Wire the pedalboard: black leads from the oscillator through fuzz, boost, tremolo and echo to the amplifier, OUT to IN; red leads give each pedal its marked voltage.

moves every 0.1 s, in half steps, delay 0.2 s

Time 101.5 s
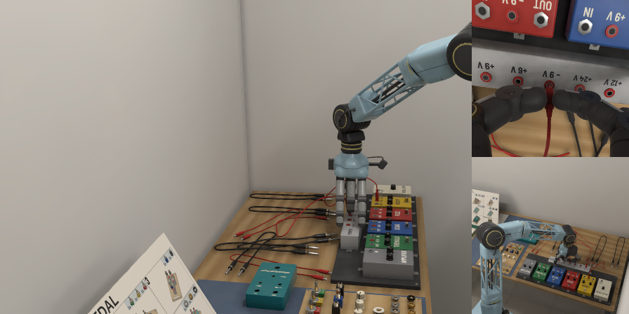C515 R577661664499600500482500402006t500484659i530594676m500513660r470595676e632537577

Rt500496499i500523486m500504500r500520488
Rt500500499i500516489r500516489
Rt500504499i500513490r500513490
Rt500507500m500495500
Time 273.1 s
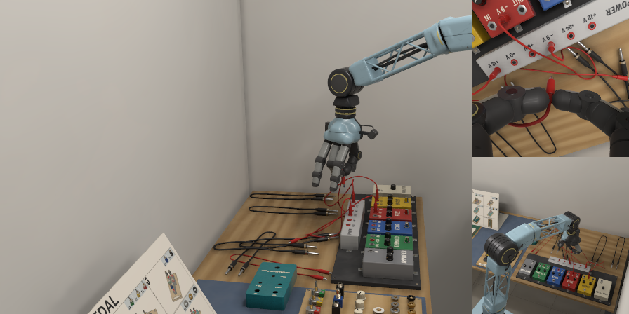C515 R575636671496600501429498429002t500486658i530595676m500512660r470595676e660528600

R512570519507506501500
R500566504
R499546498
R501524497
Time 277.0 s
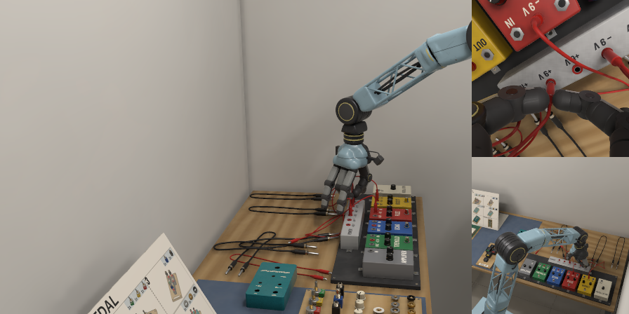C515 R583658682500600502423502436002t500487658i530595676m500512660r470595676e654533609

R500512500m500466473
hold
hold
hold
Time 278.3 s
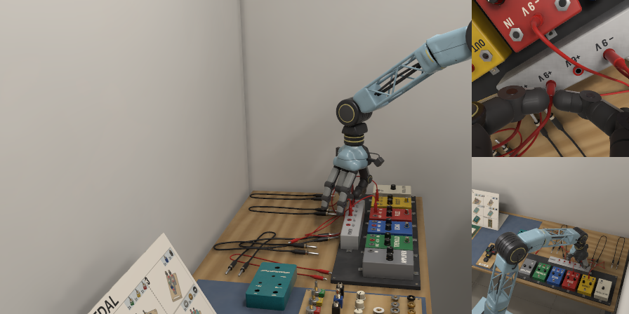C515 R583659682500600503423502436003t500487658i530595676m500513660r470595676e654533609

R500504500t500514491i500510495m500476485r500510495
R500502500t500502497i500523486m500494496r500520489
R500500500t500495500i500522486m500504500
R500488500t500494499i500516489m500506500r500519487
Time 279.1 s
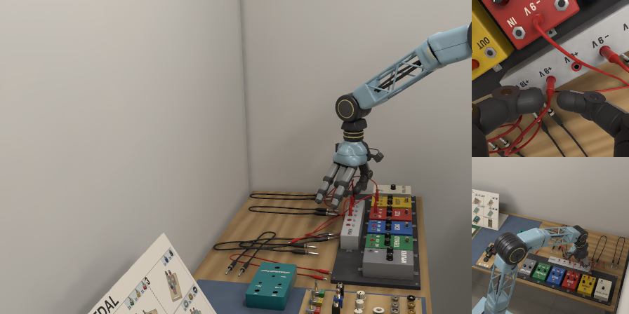C515 R583655682500600502423502436013t500481658i530622659m500517660r470621660e655532609

R442464459498552501500i500505496
R427488450498564501500i500505496
R427502448499570503500
R424510447498572505500
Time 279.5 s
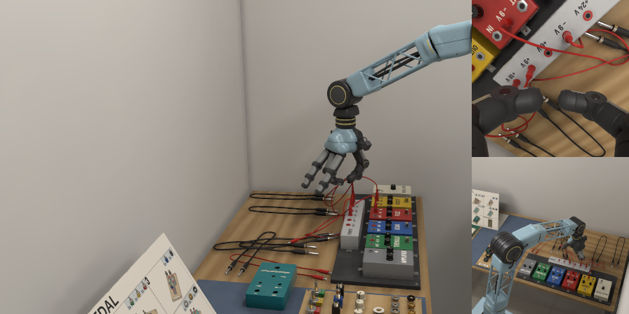C515 R574645676501600501409501459014t500480658i530621660m500518660r470624657e655531604

R423512445498570505500
R425510445500570504500
R426510446500570504500
R425512445500570504500
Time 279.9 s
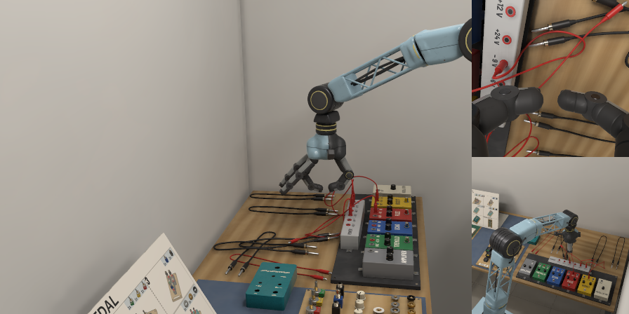C515 R558646664499600501401499512014t500480658i530625657m500518660r470624657e646534601

R426514446500570504500
R432534450500562504500t500504500m500496500
R445560462502550504500t500501500m500498500r500500501
R467580477501532502500t500502499i500497502m500496498r500497503
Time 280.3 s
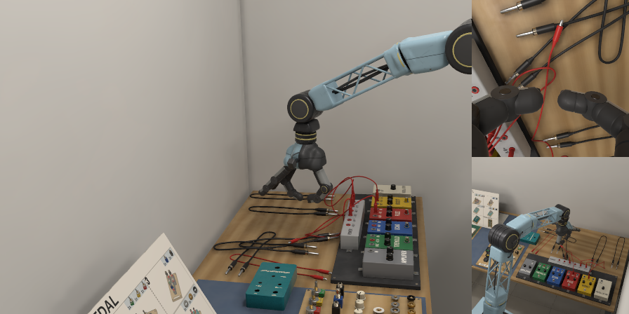C515 R542649652498600502421497561014t500481658i530625657m500518660r470624657e636537595

R486584488501514502500t500502500i500500499m500498500r500500501
R499572498t500500499i500500499m500498500
R502554499t500502499i500497503m500497499r500496503
R502534499t500502501i500501499m500499501r500501499
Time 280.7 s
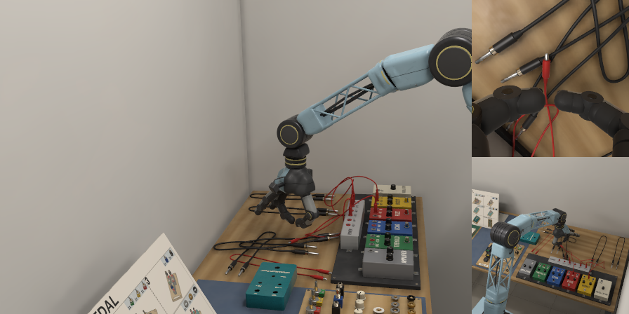C515 R535666648498600504435496576008t500483657i530623658m500514659r470623658e625543593

Rt500501500i500500501m500498499r500499500
Rt500500501i500502498m500501501r500503497
Rt500501500
Rt500500501m500501501
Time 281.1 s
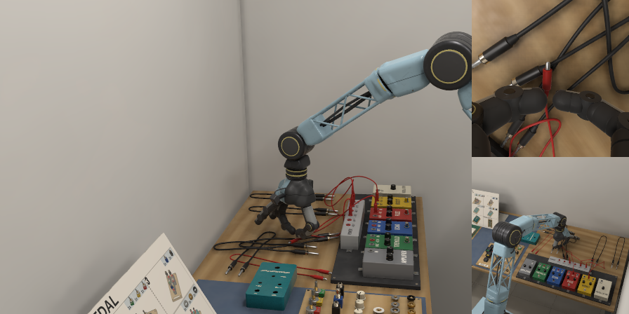C515 R536672648497600504435496576005t500484657i530624657m500512659r470623658e623545594

R502504499498500501500t500501500m500499500r500501500
R504508498495502504500t500502499i500502498m500496498r500498502
R504510500493502505500t500501500i500505496m500499500r500500501
R504508500493502505500
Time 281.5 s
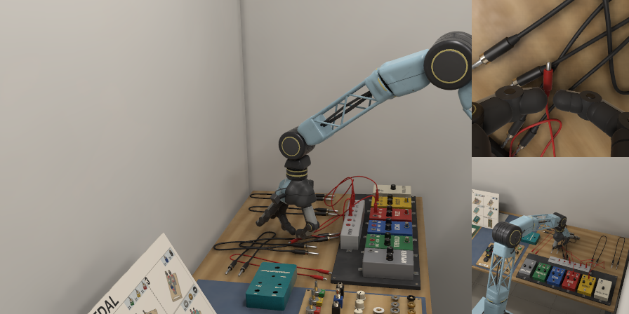C515 R536673648497600503435496576005t500485658i530619662m500513660r470625656e623545594

R503510501i500505496
R502510499i500504496
R500510500
R500508500
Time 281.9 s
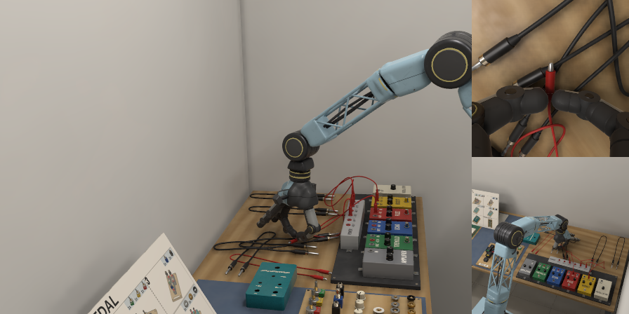C515 R536675648494600499436497577003t500485658i530623659m500512660r470624657e624545597

R500506500
hold
hold
hold
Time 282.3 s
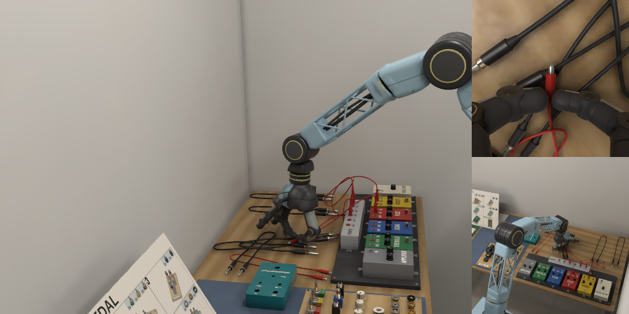C515 R536677648494600499436497577003t500485658i530625657m500512660r470624657e623546597

hold
R499500498
R497500499
R497500499
hold
Rt500502500m500499500
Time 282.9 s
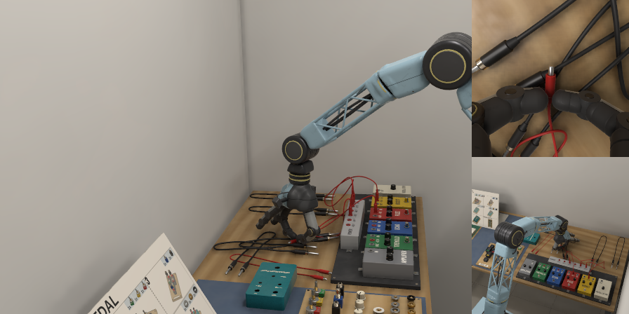C515 R536677647494600499436497577003t500485658i530625657m500512660r470624657e623546597

Rt500505500m500495500
Rt500500499m500499500
Rt500501499i500498502m500497498r500498501
Rt500503497i500493506m500494495r500493506
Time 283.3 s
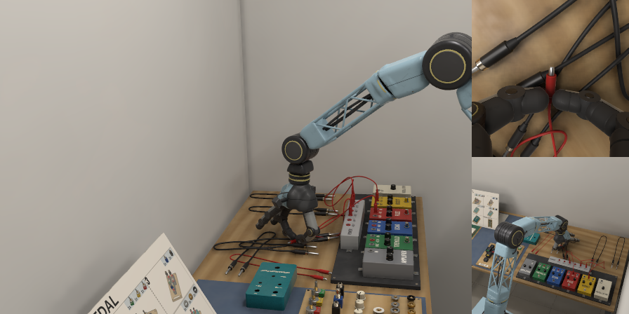C515 R536677647494600499436497577002t500486659i530625657m500512661r470624657e623546597

Rm500494496r500493506
Ri500492506r500492506
Ri500492506m500494497r500492506
Ri500492506r500492506
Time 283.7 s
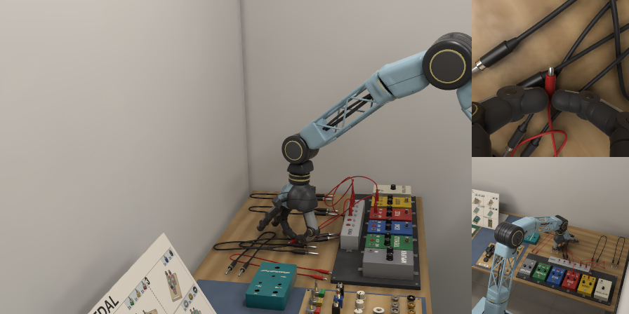C515 R536677647494600499436497577003t500486658i530619662m500512660r470618662e623546597

Ri500492505r500492505
R500498500i500492505r500492505
R500492500i500492505r500492505
R500486500i500492505r500492505
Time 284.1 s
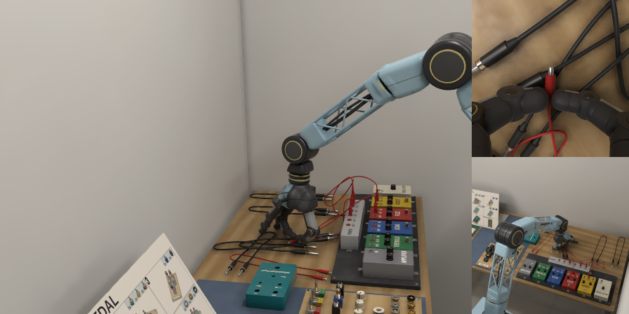C515 R536677647494600499436497577003t500486658i530609668m500512660r470609669e623546597

R502474499i500492505r500492504
R502468499i500493504
R500476500
Rr500496501
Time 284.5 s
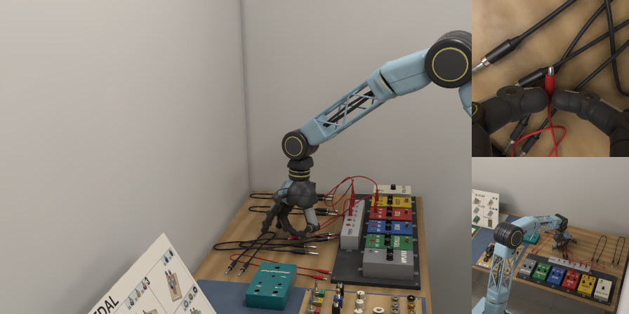C515 R536673647494600499436497577003t500486658i530600674m500512660r470599675e624545596

hold
hold
hold
Re495500487
Re490502480
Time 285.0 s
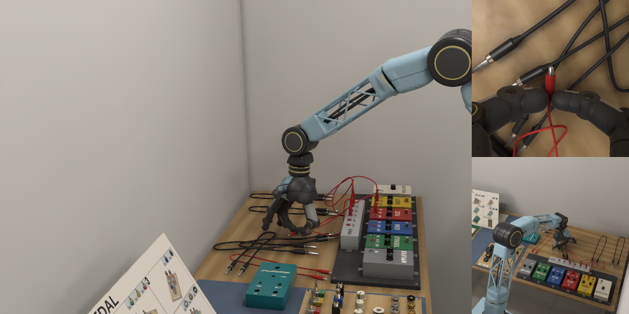C515 R536671647494600499436497577003t500486658i530597676m500512660r470594676e625544596

Re490502480
Re492504480
R502490499
R504468498
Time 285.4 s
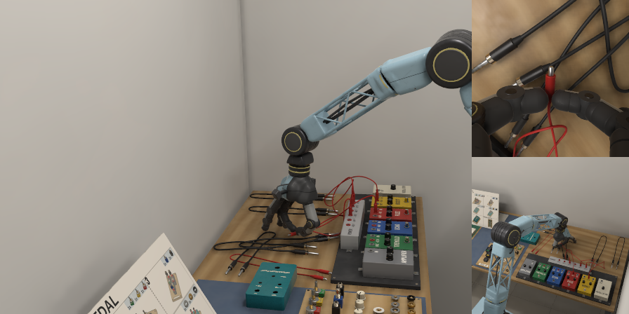C515 R536671647494600499436497577003t500486658i530597676m500512660r470594676e624544593

R509444501502496499500
R511428495503486497500
R514428492507470495500
R516450491511450491500
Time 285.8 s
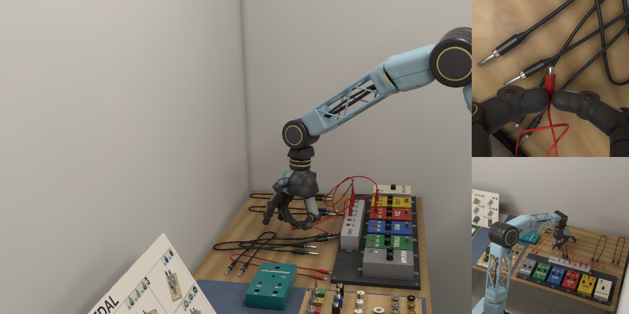C515 R537664647494600499435497576003t500486658i530597676m500512660r470594676e626542590

R516474491517436489500
R513488490520432490500
R517490489520432492500
R518494490522434495500
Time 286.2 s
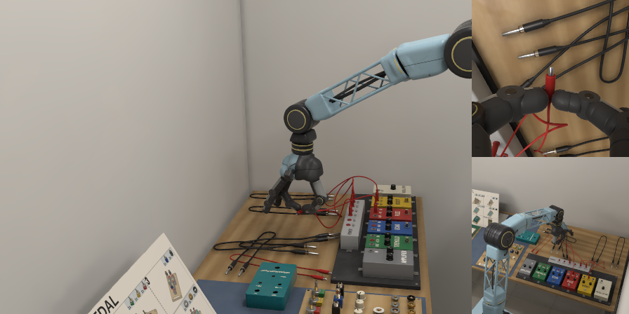C515 R540653646498600506413495549003t500486658i530597676m500512660r470594676e633538588

R518498490522434500500
R520498492520434502500
R520498492520434502500
R518500492519434505500
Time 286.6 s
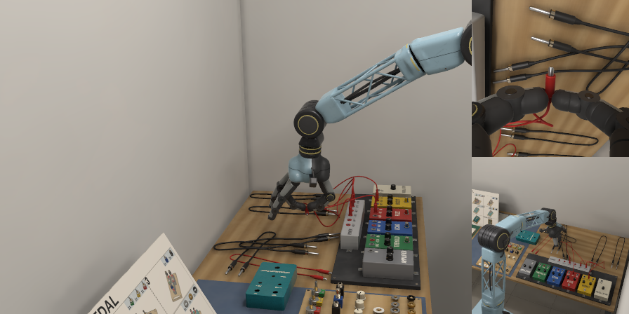C515 R544652644494598521400494498003t500486658i530597676m500512660r470594676e641533584

R518502492519434509500
R520502496515438511500
R519504494514442512500
R516506496511454511500
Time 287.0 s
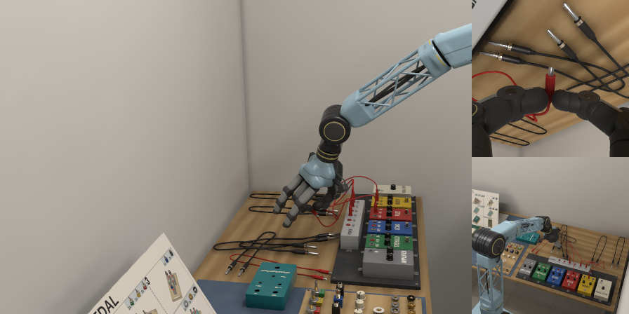C515 R548652643477593528414494449003t500486658i530597676m500512660r470594676e653527583

R514504498506466508500
R511504500503470507500
R511506500505470507500
R510508498505472507500e517496515
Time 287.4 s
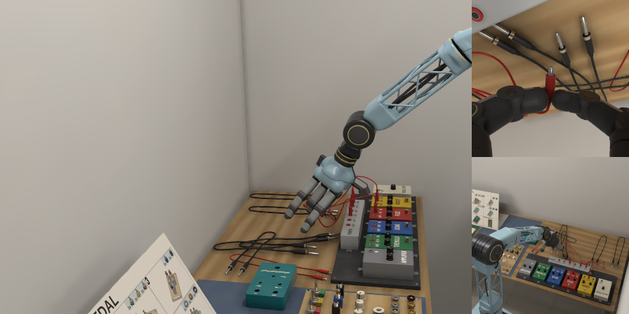C515 R551653641461589524438494422003t500486658i530597676m500512660r470594676e663525585

R510512498503476507500e512498514
R511516500502478506500e510500520
R513518499502478506500e513502525
R511516500500478506500e512502528
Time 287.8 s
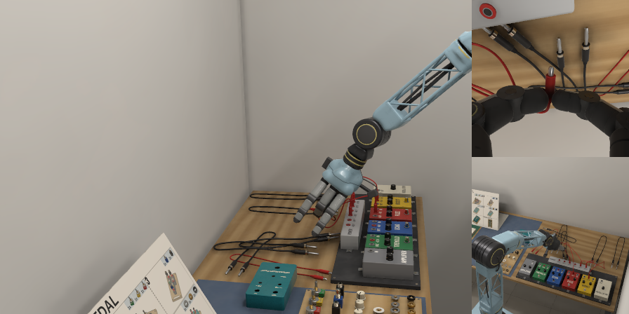C515 R553655641452586517456493410003t500486658i530597676m500512660r470594676e667524589

R513518499500480506500e510504530
R514532496502486504500e502506532
R516546496e493508529
R517536495e495504515
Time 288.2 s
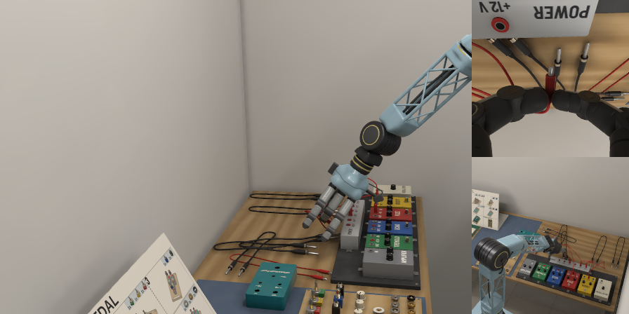C515 R555659640446583510471493405003t500486658i530597676m500512660r470594676e669524594

R519512494e506498500
R517496495e511494489
R510490498
R508490499
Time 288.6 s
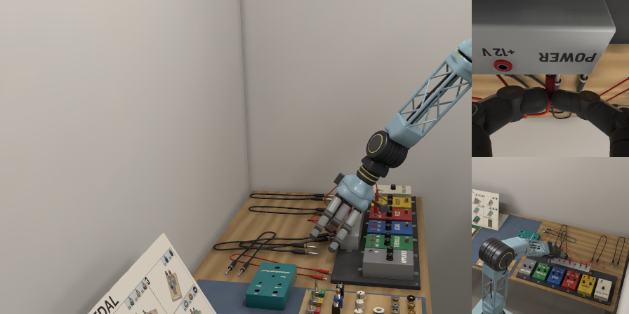C515 R559665639445583509474493404003t500486658i530597676m500512660r470594676e669525598

R509490496
R506492498498498494500
R504492498496498486500
R504494498495498483500
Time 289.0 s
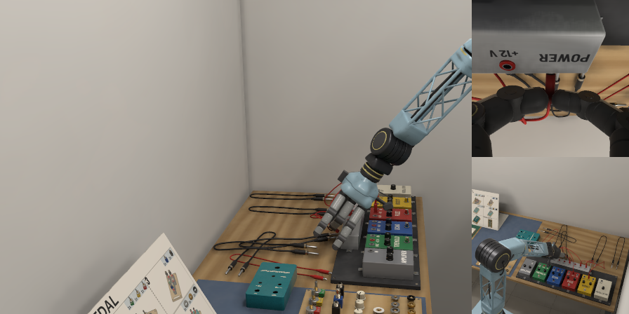C515 R561663639445583509474493404003t500486658i530597676m500512660r470594676e671524595

R504496498493500477500e481504495
R501498502492500471500
R496498502493498468500
R496498500491496463500
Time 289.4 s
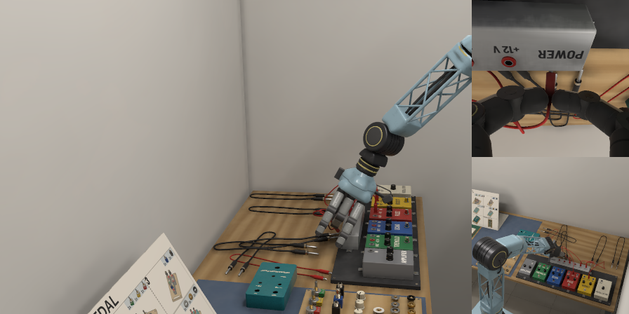C515 R562662638456590505474492404003t500486658i530597676m500512660r470594676e668524592

R496500502487496453500
R494502502484498446500
R494502500485498443500
R494502500485496443500
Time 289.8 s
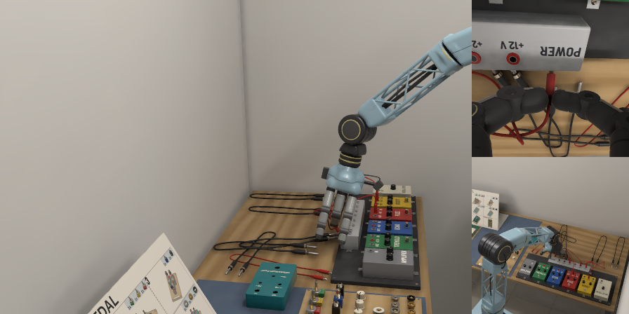C515 R562662638483598497474493404003t500486658i530597676m500512660r470594676e657528595

R495504498483496444500
R496504500488496455500
R497502499493498477500
R501500497497500493500
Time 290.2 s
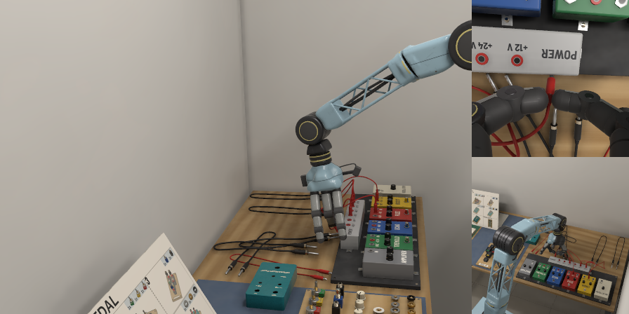C515 R562661639524596487474493404003t500486658i530597676m500512660r470594676e636539603

hold
hold
R499500498
hold
